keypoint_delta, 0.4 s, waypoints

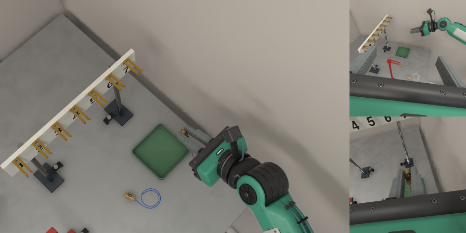R 55 937 321, -63 46 62, 71 1 71, 12. L -195 676 -45, 46 37 81, 84 11 -53, 110. Camera 1181, 3 93 36, 100 -3 0

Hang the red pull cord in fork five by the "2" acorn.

R441479497487396525469396508 L500500500500500501500500501
